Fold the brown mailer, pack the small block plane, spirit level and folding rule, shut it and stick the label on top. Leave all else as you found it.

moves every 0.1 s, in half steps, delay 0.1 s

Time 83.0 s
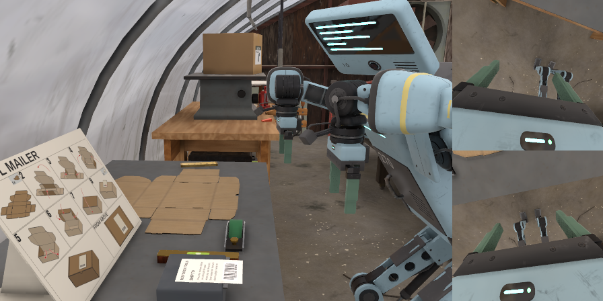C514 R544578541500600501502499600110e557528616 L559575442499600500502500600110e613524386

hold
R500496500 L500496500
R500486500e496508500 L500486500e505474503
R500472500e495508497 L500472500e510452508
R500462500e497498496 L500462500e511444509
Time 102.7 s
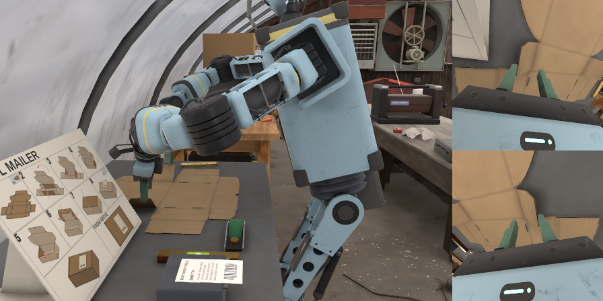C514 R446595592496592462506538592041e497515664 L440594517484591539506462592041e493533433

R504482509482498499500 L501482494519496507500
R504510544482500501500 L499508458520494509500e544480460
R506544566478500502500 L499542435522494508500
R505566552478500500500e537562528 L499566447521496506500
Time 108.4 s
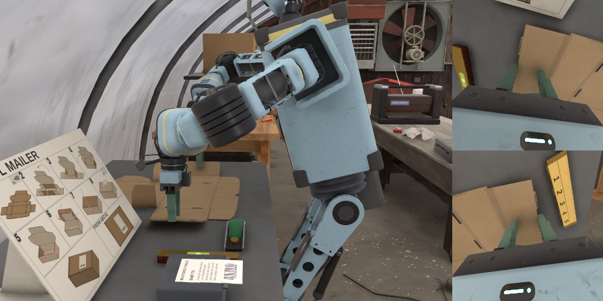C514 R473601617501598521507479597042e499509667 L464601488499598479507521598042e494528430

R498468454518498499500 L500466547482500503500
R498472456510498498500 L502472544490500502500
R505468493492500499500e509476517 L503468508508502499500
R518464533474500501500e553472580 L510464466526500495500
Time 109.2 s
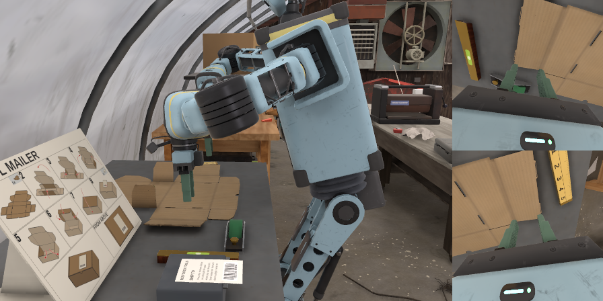C514 R488594612511599505506495600041e505505675 L479593491511599494507506600040e500524424

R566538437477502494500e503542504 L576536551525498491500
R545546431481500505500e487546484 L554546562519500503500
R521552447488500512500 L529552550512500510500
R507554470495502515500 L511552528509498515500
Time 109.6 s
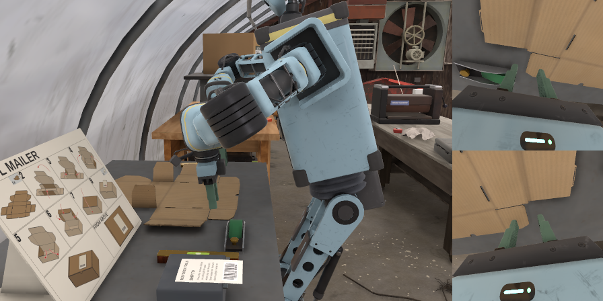C514 R498604599509599491507509599041e504515673 L491603502511599508507492599040e501529425

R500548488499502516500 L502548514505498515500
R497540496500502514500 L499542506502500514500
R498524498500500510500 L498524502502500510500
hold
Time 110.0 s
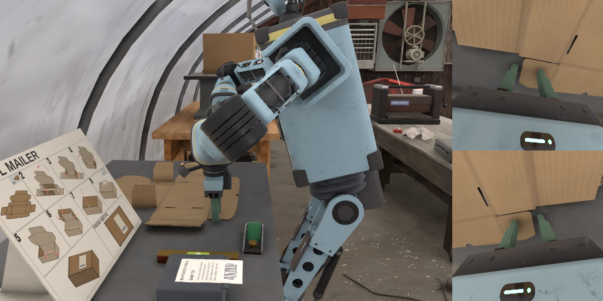C514 R498612597499600490507510599041e504522671 L491611504501599510507490599040e502534426

hold
R502502487500502498500 L499500508
R504502477 L497500519
R504502475 L498500521500502500500
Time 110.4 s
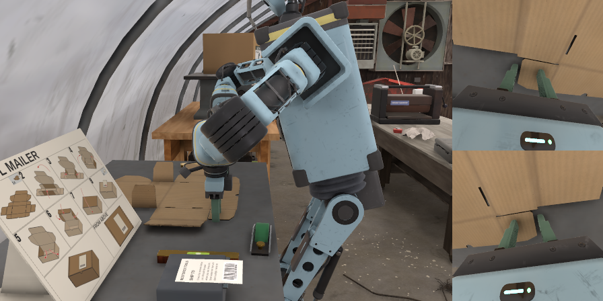C514 R498612595499600491507509599041e502523669 L491611506500599510507490599040e501535427

R500500480 L501498516
R501496482496500501500 L500494514
R499488484e495492497 L500486514
R499478484490500502500 L501478516508500499500
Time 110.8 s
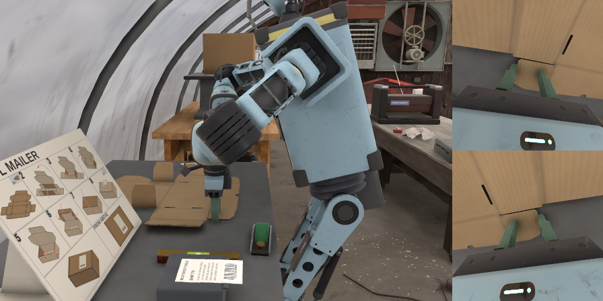C514 R499611594499600492508508599043e501523668 L491610507500600508507492599043e500536429

R499472482484500501500 L501472518516500497500
R498466480477498498500 L502468520524502496500
R498460476471496495500 L502462524529502491500
R497458470464496494500 L503458530534502488500
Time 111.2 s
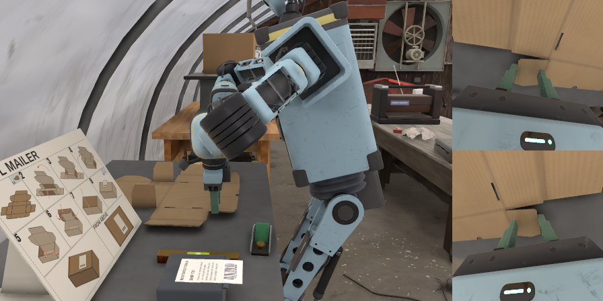C514 R499604593501598481508519598043e505519673 L491603508504598519507481598043e503530424

R498458466462496493500 L504458536536504487500
R497460458462496495500e520492523 L503462542535504490500
R497466458466496494500 L503468540533504490500
R498472478473496495500 L502472520525504491500
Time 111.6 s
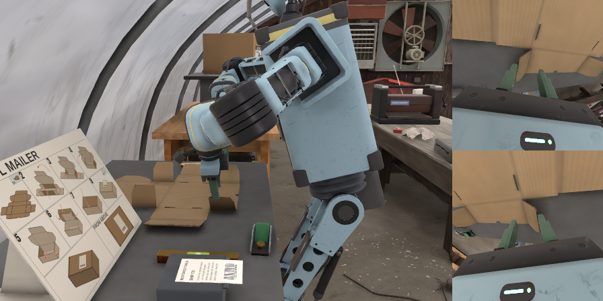C514 R498595587506591459507540591041e510516679 L491594514512591540507459591041e507526421

R501480508479496498500 L500480490519502493500
R504508544481498497500 L496508454519502495500
R506544566479498496500 L496546434519504493500
R505566550479498498500 L497566450519502495500
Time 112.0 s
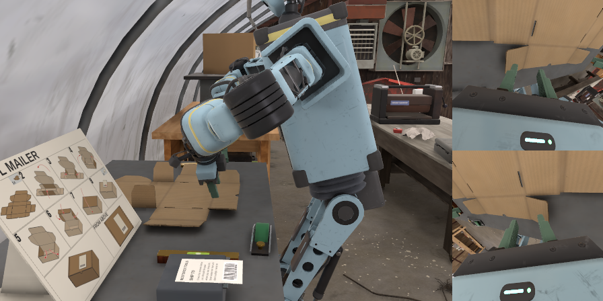C514 R499597594510584446507553584041e522519688 L491596506518584552506447584040e515520416

R502566520482498501500 L498566480518500497500
R497542484488498500500e492526489 L501542516510500498500
R497510458496500501500 L503510542504500501500e472520515
R495476448501504504500 L505476550501498506500
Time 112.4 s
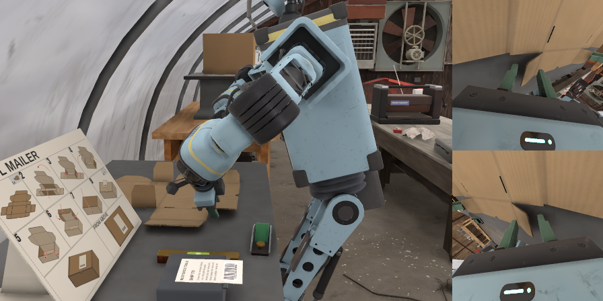C514 R498606593510578439506561579041e522525687 L491605508519578559506439579040e513524418

R497454450501506508500 L503452550499494508500
R494450444502508512500 L504450558500492510500
R497464436502508510500 L506466566502492510500
R493486428499508508500 L505486572502494510500
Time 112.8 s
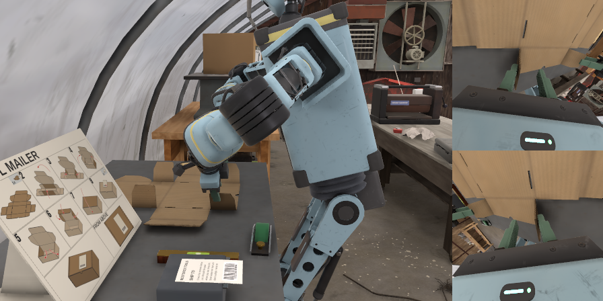C514 R498597580502580440506560580041e515523682 L492596521511580560506440579041e509526420

R493508428499506508500 L505506572501494508500
R495522438499504506500 L505522562501494506500
R497530452499504504500 L505532548
R498536468 L504536532
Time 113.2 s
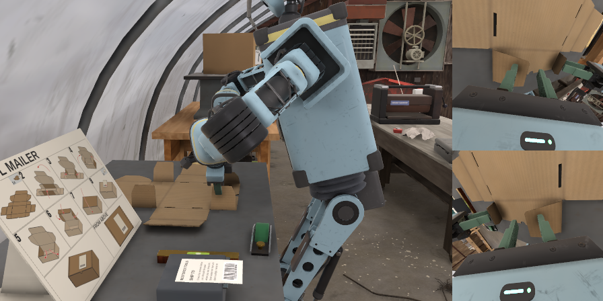C514 R496601566496580440506561579041e508533672 L493600535505580560506440579041e501537428

R498534480e492524477 L504534520
R498522490 L502522510
R499502496502500500500 L501502504498502498500
R502464502509496494500 L499466506484508489500
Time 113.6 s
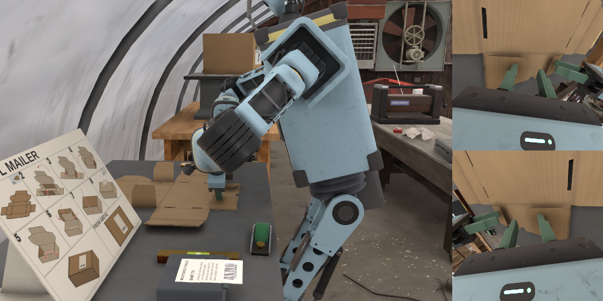C514 R496605564495580440506560580041e507536669 L493604537506580560506440580040e500541431

R497430507518494489540 L502436512471520483500
R474424523533494490540 L512446512466546494500e416478566
R453438543543496492540 L520472511471568509500e418484578
R430470563550500497538 L524496508479578520500e434494577
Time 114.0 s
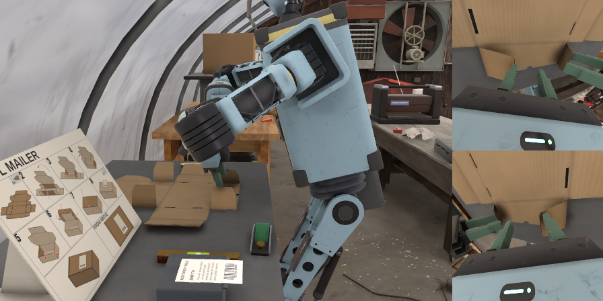C514 R491591569503591459507541591076e498518664 L495594540522591536531459586040e484537444

R414506576551502503500 L525514506486582525500e450502572
R420532565544502506500 L523520506490582526500e457504569
R435550546535502504500 L521522506491580528500e462504570
R452566527525500502500 L521522506493580528500e466502571
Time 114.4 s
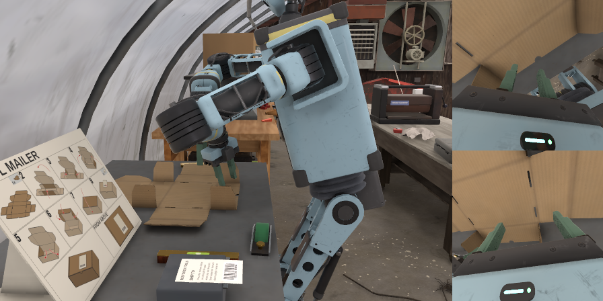C514 R474597582500600491508509599100e492512656 L501598541519597513582477552040e474538459

R464570513516500501500 L519522507493580528500
R477564506510500500500 L519530507491574530500
R486552502506500501500e493524475 L514538508493564532500
R494542501 L507546505496540525500
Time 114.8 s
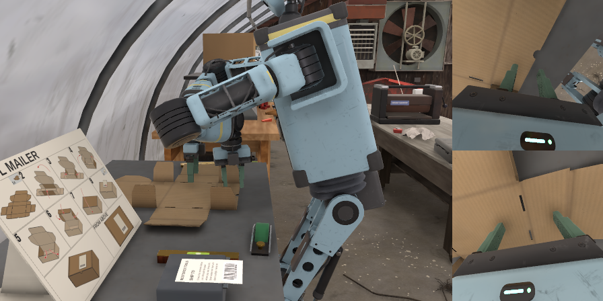C514 R468610584500600500508500600100e489519649 L504605543500600501600500500040e469540475

R498534500 L502546502498516521500
R500524500 L500528500500504512500
L498510500
hold
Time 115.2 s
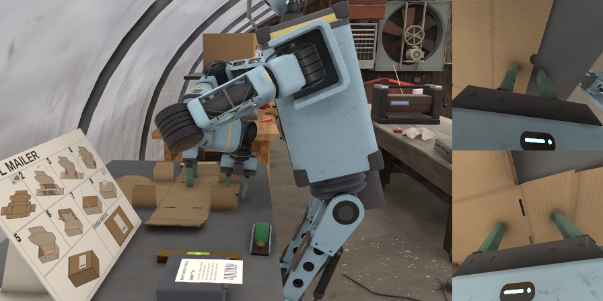C514 R468612584499600500508500600099e489520648 L505611543490599501599510492040e470543478

hold
hold
hold
L494498499
hold
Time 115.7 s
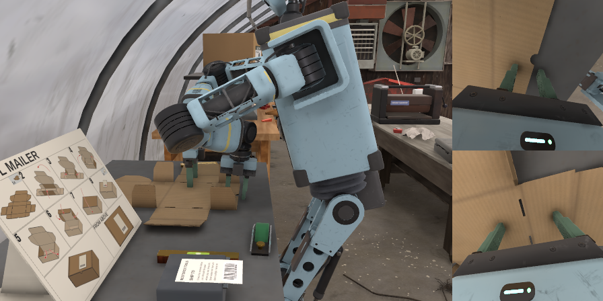C514 R468612584500600500508500600099e489520648 L505611543490599501599510493040e470543478

hold
L496500501
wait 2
L488500500
L478502500500502500500
L476502500
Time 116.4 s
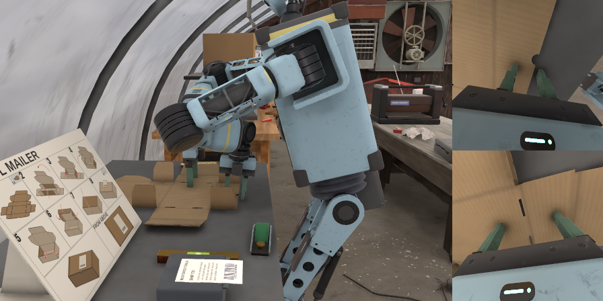C514 R468612584500600500508500600099e489520648 L503611543490599501599510492040e470542477

L478500502
L480494502
L482486503
R504524501 L485478505
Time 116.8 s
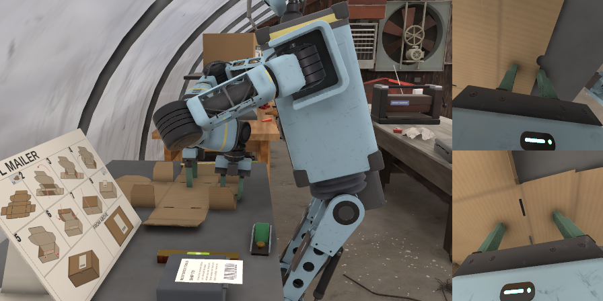C514 R468612584499600500508500600100e489520648 L501611543491600501599509491042e469541476

L483470505501498506500
L479466506501498508500
L484464503501500506500e489474504
L480462502501500506500e488468500
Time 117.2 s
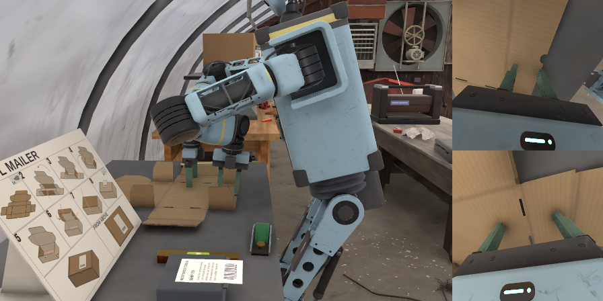C514 R468612584499600500509500600100e489520648 L498604543488599501599512492040e467536477

L474462501
L466466502
L460472503
L456482504499500494500
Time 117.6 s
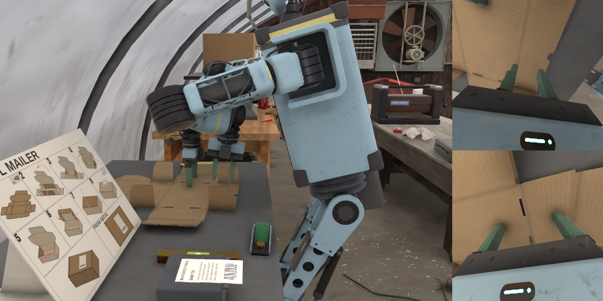C514 R468612584499600500509500600100e489520648 L491595544486599501599514492040e466529475

L454490504498500490500
L458496503499500492500
R504524501500498500500 L466500504499500494500
R504522501502498512500 L476500502
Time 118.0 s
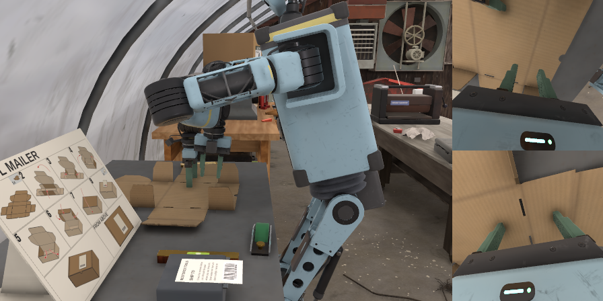C514 R468612584499600500509500600100e489520648 L483594545491600501599509492040e466526472

R502522502503498526500 L486500500
R503522504504498536500
R501520504505498542500
R501520504505498540500
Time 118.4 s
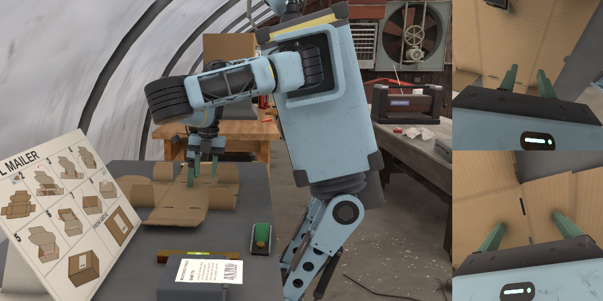C514 R468611584477597502508500600100e490520649 L481594545492600500599508492040e466526471

R500520502504498534500e500526490 L496496501500498498510
R498522502504498520500e498520490 L495468495498492490500
Re499514494 L488444488495480483500
L467454475490456475500
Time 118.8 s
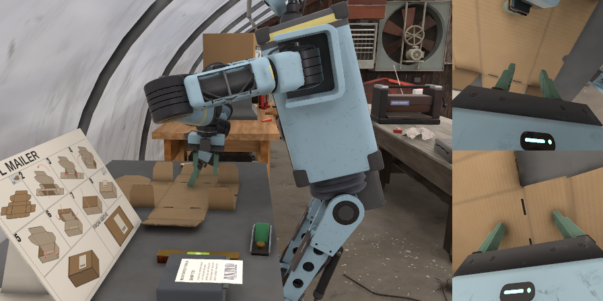C514 R468611584456590503508500600100e490522648 L481589544497600499600503497050e465522469

L449478464485436470500
L442492460482426469500e508492474
L438494462482426469500e507492481
L434496463478428469500
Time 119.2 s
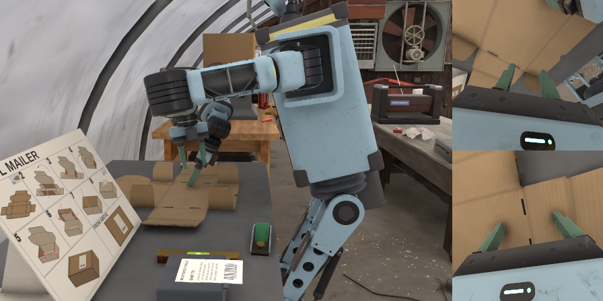C514 R468611584457590503508500600100e490522648 L471583536521597493588484544050e467520464

L431500464474430470500
L427508466470436469500
L426512471468442469500
L431516476470452471500
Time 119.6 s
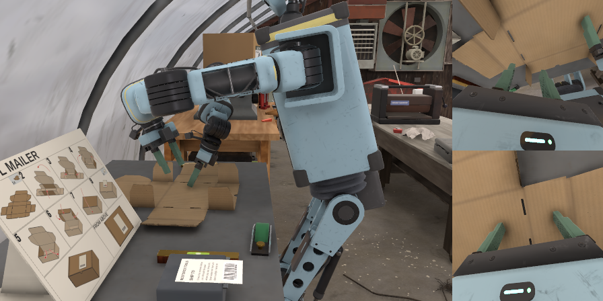C514 R468611584457590503508500600100e490522648 L454584528551586492544482588050e466522468

L437518479473462474500
L444518482474470478500
L451514486478476482500
L459512489481478485500
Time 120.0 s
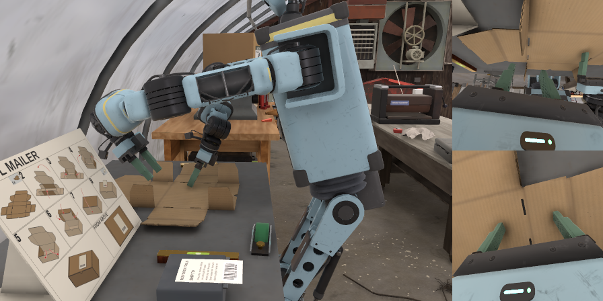C514 R468611584457590503508500600100e490522648 L443586524566575493520492598050e463526483

L466512490483482487500
L477510494490490492500
L489506498
hold
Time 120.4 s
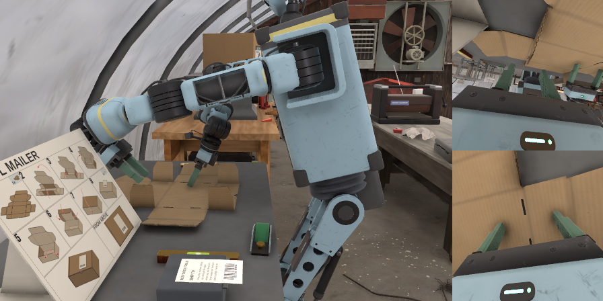C514 R468611584457590503508500600100e490522648 L437587523573568495508499600050e463529494

hold
hold
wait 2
L498504500
hold
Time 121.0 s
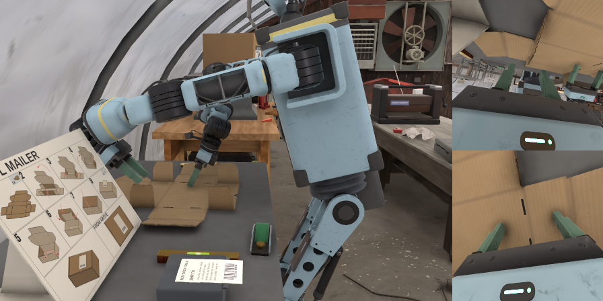C514 R468611584457590503508500600100e490522648 L437588522573568494508500600050e463529493

hold
hold
R498524502501498492500 L511500504507508505490
R498524502500498486500 L524496510514518512500
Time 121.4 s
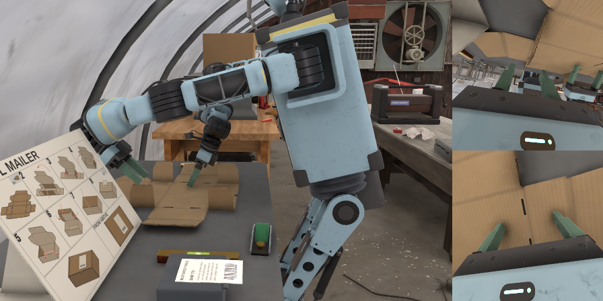C514 R468611584458591503508500600100e490522648 L438588523572570494511498599042e463529490

R501524504499498484500 L528492511517520515500e500476431
R501526504499498482500 L533492512519522517500e503476437
R501526504500498476500 L544492517522530520500e509480435
R503526504499498470500 L553488521527536524500e511482437
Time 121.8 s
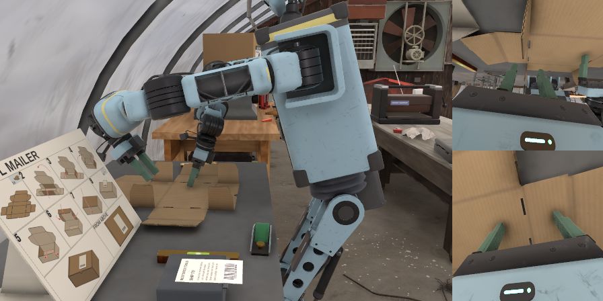C514 R468611584471596502508500600100e489519648 L447586526559580492531487594040e464524475

R503526504498498468500 L559490524531542523500e512486443
R505526503498498466500 L570494528533552525500
R505528503498498468500 L579502535533562527500
R505528503500498478500 L582510536531570525500
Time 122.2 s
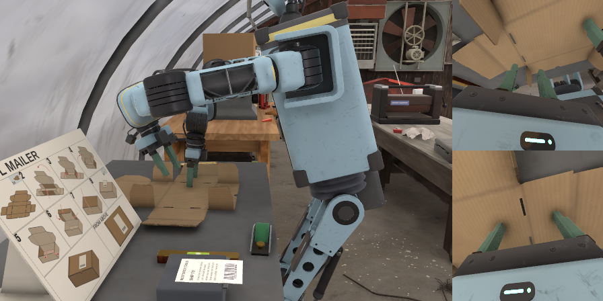C514 R468612584495600500508500600100e489519648 L462585532539592492568477570040e467522465

R507528503500498490500 L584516538528574521500
R507528503 L582520538526574520500e496508513
L584524536522572520500
L587530533520566523500
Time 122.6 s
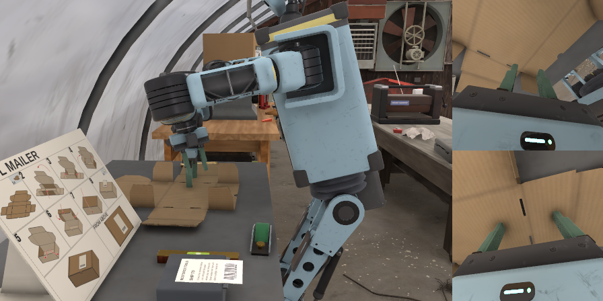C514 R468612584499600500508500600100e489519647 L481589540518598494597483518040e466524467

L592542526516552522500
L589554510510530521500
L577560500505512519500
L552558497505502515500
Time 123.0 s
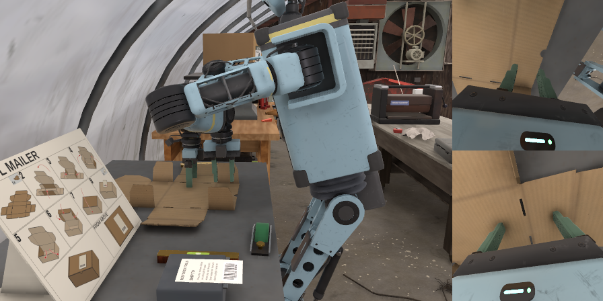C514 R468612584499600500508500600100e489519647 L502602543499600500599501490040e467534475

L528554497502500514500
L508550499500500512500
L498540500502500510500
L496520501501500506500
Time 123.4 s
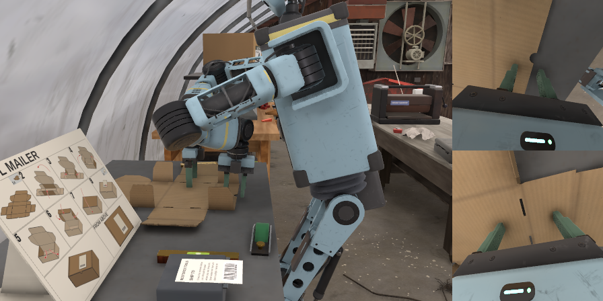C514 R468612584499600500508500600100e489519647 L504611543491600501599509490040e470543477

L498506500
hold
hold
R507530503 L488504500
L476504500e497486492
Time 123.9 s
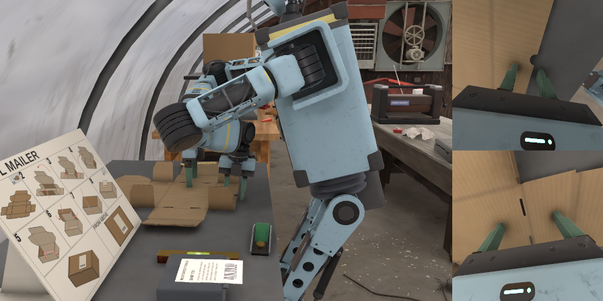C514 R468612584499600500508500600100e489519647 L504612543490600501599510490041e470542478

R505532503 L467504500e494482491
L467504500
L476506500
L476504502
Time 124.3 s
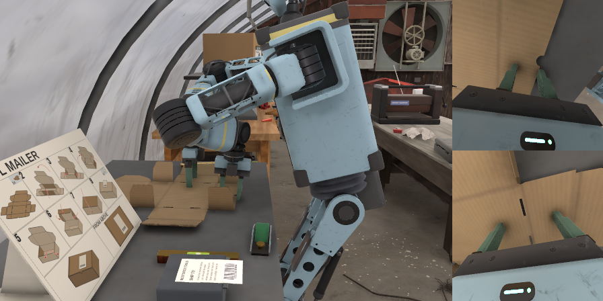C514 R468612584499600500508500600100e489519647 L501612543492600501599508490042e469540476

R507532503 L478498502
L478492502501500508500
L480480504502500512500
L480470504502498514500
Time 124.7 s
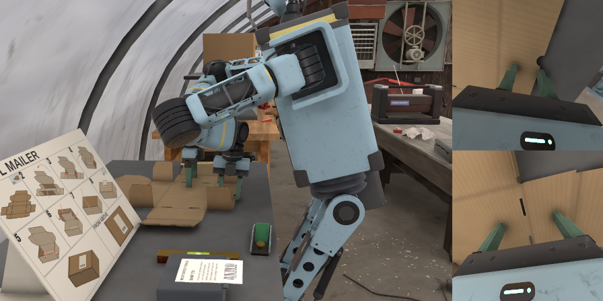C514 R467612584499600500509500600100e489519647 L500610542491600501599509489042e468539476

L477464506502498514500
L472462505502500512500
L465460506
L461462507501498504500
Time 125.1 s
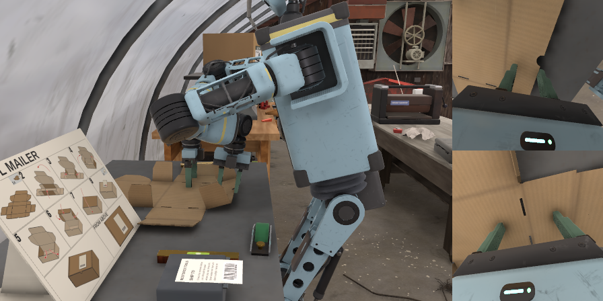C514 R467612584498600500509500600100e489519647 L498603543485599502598515489042e467535476

L468478506
L490494502
hold
hold
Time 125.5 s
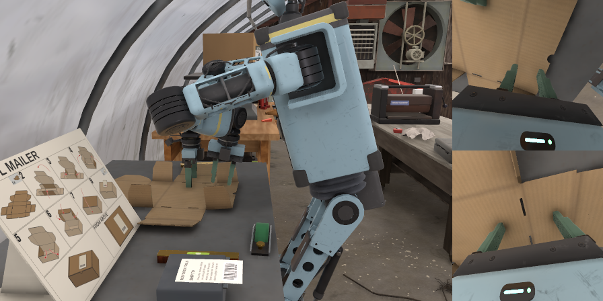C514 R467612584499600500509500600100e489519647 L494599543483599502598517490040e466532476

L498500500
hold
hold
L498500500
hold
L498500500
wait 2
L517506517501500504500
L537512534501502508500
